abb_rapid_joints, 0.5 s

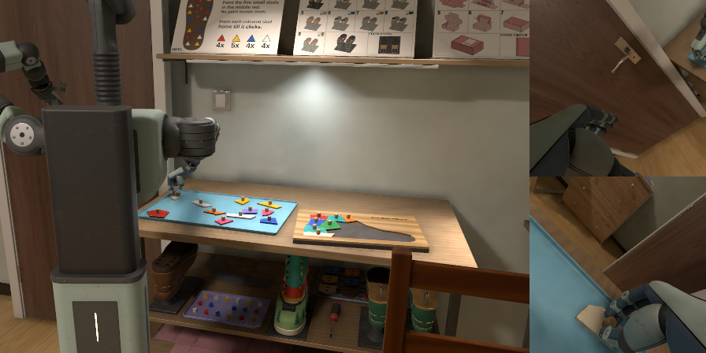R joints 89 2 17 34 -24 -40 -53, 649 -58 803, -1 0 -100, 39 92 0, 8, tips 13 28 104, 20 49 105, 6 47 105, -9 34 54. L joints 167 59 45 121 72 -12 -34, 440 300 1116, 0 0 -100, -100 0 0, 81, tips 13 10 103, 18 -89 104, 3 -89 105, -11 -90 102. Torso joints 704. Base. Camera -1144 -366 1364, 96 -2 -26, -2 -100 2
T_ROB_R: MoveAbsJ [89.2,1.6,17.0,33.5,-23.7,-40.4,-53.0], vmax, fine, tool0;
T_ROB_R: g_MoveTo 7.7;
T_ROB_R: Set_thumb [12.6,27.8,104.3];
T_ROB_R: Set_index [20.2,49.0,105.3];
T_ROB_R: Set_middle [5.7,47.2,105.4];
T_ROB_R: Set_ring [-8.6,33.6,54.4];
T_ROB_L: MoveAbsJ [167.2,58.5,45.0,120.6,72.0,-12.2,-34.0], vmax, fine, tool0;
T_ROB_L: g_MoveTo 80.6;
T_ROB_L: Set_thumb [12.6,10.3,103.3];
T_ROB_L: Set_index [17.8,-89.0,104.3];
T_ROB_L: Set_middle [3.4,-89.5,105.3];
T_ROB_L: Set_ring [-10.6,-90.1,102.1];
Set_torso [704.1];
Set_base [0.0,0.0,0.0];

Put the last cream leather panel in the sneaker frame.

T_ROB_R: MoveAbsJ [93.5,2.1,16.1,37.9,-24.3,-39.8,-51.8], vmax, fine, tool0;
T_ROB_R: g_MoveTo 4.4;
T_ROB_R: Set_thumb [12.6,30.2,103.6];
T_ROB_R: Set_index [20.2,48.5,105.3];
T_ROB_R: Set_middle [5.6,45.9,104.7];
T_ROB_R: Set_ring [-8.6,33.6,54.1];
